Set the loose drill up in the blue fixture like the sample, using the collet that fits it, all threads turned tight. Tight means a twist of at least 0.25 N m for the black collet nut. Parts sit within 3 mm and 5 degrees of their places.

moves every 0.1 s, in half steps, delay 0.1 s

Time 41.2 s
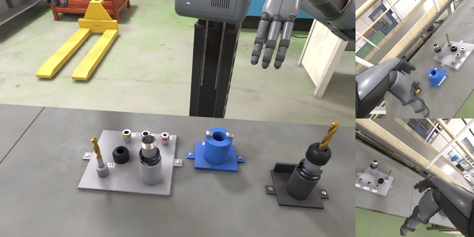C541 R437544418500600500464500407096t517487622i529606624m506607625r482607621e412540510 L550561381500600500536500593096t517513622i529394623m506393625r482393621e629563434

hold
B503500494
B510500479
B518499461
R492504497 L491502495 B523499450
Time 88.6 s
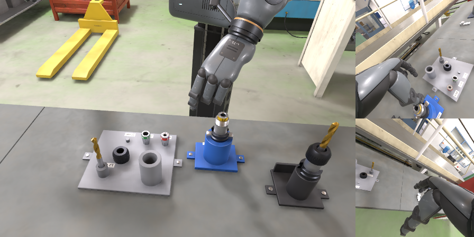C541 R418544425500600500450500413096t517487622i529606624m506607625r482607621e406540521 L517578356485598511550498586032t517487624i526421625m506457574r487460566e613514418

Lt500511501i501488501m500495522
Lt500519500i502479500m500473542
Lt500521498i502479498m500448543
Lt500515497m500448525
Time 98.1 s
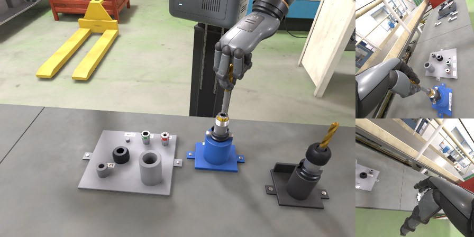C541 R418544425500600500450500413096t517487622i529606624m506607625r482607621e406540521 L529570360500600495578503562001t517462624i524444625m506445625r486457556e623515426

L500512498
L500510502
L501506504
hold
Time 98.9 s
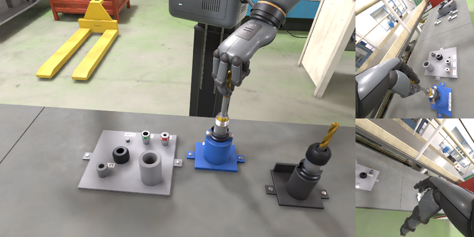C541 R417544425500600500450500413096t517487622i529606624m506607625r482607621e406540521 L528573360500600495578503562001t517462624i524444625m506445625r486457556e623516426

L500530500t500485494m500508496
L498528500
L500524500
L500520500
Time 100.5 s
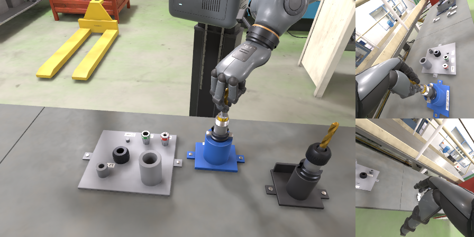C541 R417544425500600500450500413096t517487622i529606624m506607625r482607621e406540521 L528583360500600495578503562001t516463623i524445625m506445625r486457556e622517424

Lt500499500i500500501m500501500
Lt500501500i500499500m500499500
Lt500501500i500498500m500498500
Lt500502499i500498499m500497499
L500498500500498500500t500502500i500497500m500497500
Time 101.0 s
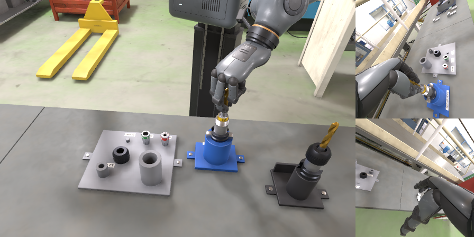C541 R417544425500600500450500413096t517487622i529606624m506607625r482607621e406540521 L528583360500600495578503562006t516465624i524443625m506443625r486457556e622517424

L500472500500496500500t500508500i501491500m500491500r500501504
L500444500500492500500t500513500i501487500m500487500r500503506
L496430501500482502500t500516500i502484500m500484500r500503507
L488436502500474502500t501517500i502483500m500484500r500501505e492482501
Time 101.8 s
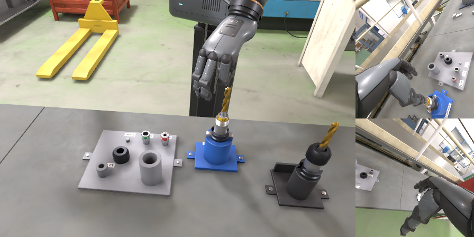C541 R418544426500600499450500413096t517487622i529606624m506607625r482607621e406540521 L518572359500600497557502582058t517490624i527416625m506416625r487460566e616513421

L417548495500464500500i500499500
L421548496500464502500
L423548496500464502500e400508461
L423552496500464502500e395510469
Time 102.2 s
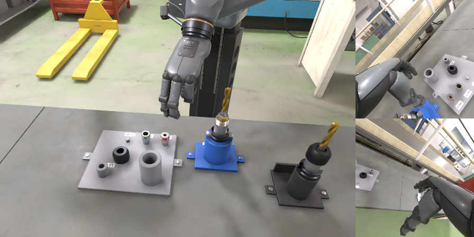C541 R417544425500600500450500413096t517487622i529606624m506607625r482607621e406540521 L500583358501600498533501594060t517491624i527415625m506415625r487460567e596514409

L421552494500464502500
L423554496500464502500
L425556496500464502500
L427558495500464502500
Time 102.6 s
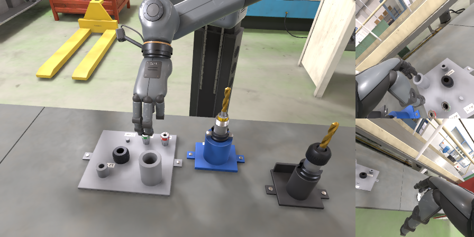C541 R417544425500600500450500413096t517487622i529606624m506607625r482607621e406540521 L484595356501600499506501600060t517491624i527415625m506415625r487460567e573518403

L429562495500464502500
L435560496500466502500
L451556498500472502500e416546519
L470546500500480500500
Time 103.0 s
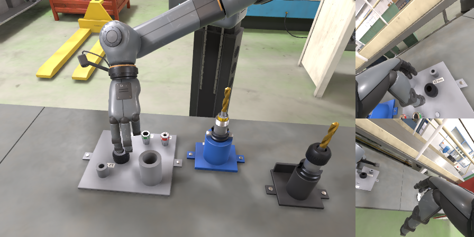C541 R417544425500600500450500413096t517487622i529606624m506607625r482607621e406540521 L468609355500600500478500598060t517491624i527415625m506415625r487460567e546532405

L488526500500488500500
hold
L502498500
hold
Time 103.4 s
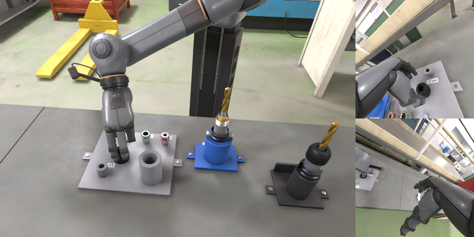C541 R417544425500600500450500413096t517487622i529606624m506607625r482607621e406540521 L466612355500600500473500596060t517491624i527415625m506415625r487460567e542535407

hold
hold
hold
L500498498
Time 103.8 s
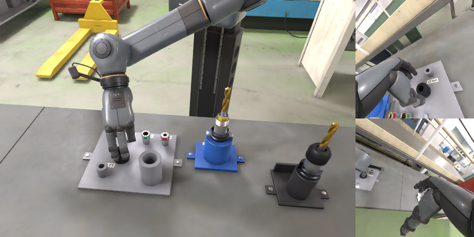C541 R417544425500600500450500413096t517487622i529606624m506607625r482607621e406540521 L466612355500600500473500596060t517491624i527415625m506415625r487460567e542534407

hold
hold
hold
L501520504t500495500i500504500m500505500
L501540506
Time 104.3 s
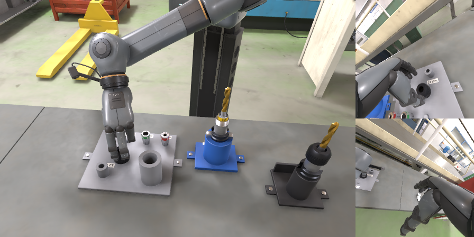C541 R417544425500600500450500413096t517487622i529606624m506607625r482607621e406540521 L466612355500600500473500596060t517491624i527415625m506415625r487460567e542535407

L501548504i500504500m500505500
L500540500498500502500t500496500i500505500m500505500
L500522500t500496500i500505500m500505500
L500506500i500505500m500505500
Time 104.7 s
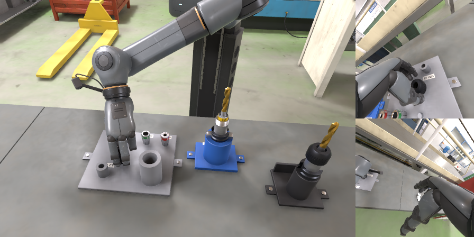C541 R417544425500600500450500413096t517487622i529606624m506607625r482607621e406540521 L466621356500600500473500596049t517486624i527420625m506421625r487460567e541540407

Lt500496500i499506500m500505500
Lt500496500i499506500m500505500
Lt500496500i499506500m500505500
Lt500501500i499507500m500501500
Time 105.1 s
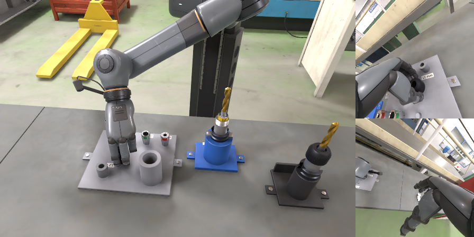C541 R417544425500600499450500413096t517487622i529606624m506607625r482607621e406540521 L466622356500600500473500596039t517482624i526427625m506427625r487460567e541540407

Lt500495499i500503499m500502499
Lt501487497i500505498m500505498r500500498
Lt501483497i500505498m500506498r500500497
Lt501485497i500506498
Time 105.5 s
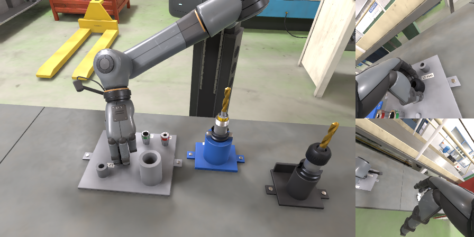C541 R417544425500600500450500413096t517487622i529606624m506607625r482607621e406540521 L466622356500600500473500596035t517481623i526429625m506429624r487460566e541540407

Li499508498m500507498r500500497
Lr500500497
Lt501485498r500500497
Lr500500497
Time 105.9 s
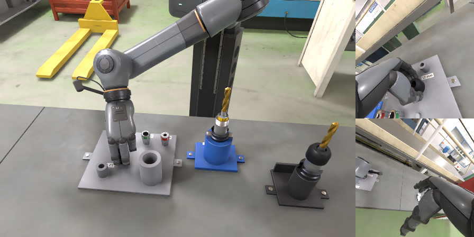C541 R417544425500600500450500413096t517487622i529606624m506607625r482607621e406540521 L466622356500600500473500596035t517480623i526430624m506429624r487460562e541540407

Lt501484497i499509499m500508498
L502498502r500499497
Li499509498
Lt501483497
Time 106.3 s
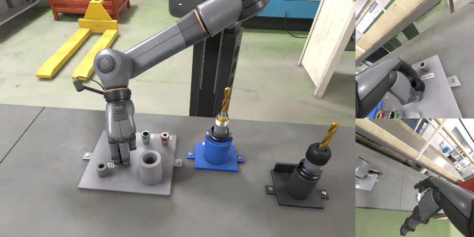C541 R417544425500600500450500413096t517487622i529606624m506607625r482607621e406540521 L466622356500600500473500596035t517480624i526430625m506429625r487459558e541540407

Lt501483496r500499499
Lt501482496i499509498
L500494500i499510498m500509497r500499499
L500482502t501481496r500499499
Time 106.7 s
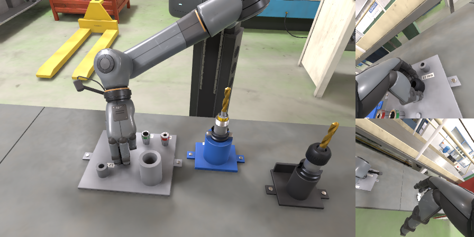C541 R417544425500600500450500413096t517487622i529606624m506607625r482607621e406540521 L466622356500600500473500596034t517480624i526430625m506429625r487458557e541540407

L504466501500494500500
L512448500500486500500e504466499
L524436501500478500500t502480496m500510497
L541428503500470500500
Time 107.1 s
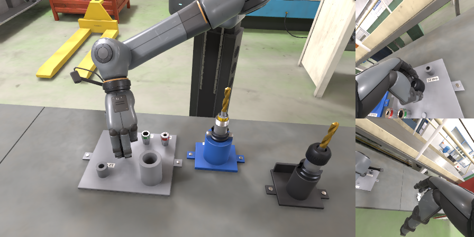C541 R417544425500600500450500413096t517487622i529606624m506607625r482607621e406540521 L468613356499600499466500594034t517480624i526430625m506429625r486457556e542536407

L553428503502466500500
L559430502502464498500
L559432502502462498500e528460498
L561434504500462500500e530460498
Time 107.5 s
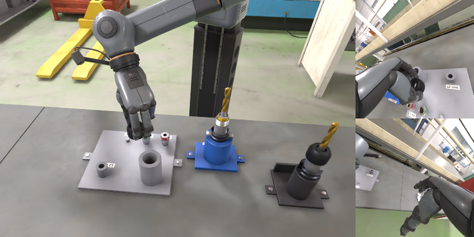C541 R417544425500600500450500413096t517487622i529606624m506607625r482607621e406540521 L479598356500600500444500583034t517480624i526430625m506429625r486457556e548527405

L563434504500462500500e532462498
L565436504502462498500
L567436501502462498500
L567438503500462500500
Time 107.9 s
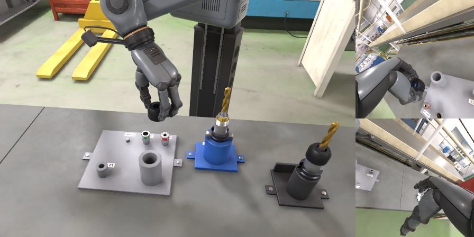C541 R417544425500600500450500413096t517487622i529606624m506607625r482607621e406540521 L494583357500600500421500561034t517480624i526430625m506429625r486457556e558518405

L567440503500464500500e532452512
L569442503502464498500e523432525
L569442505502462498500e518430530
L571444505500462500500e520436530
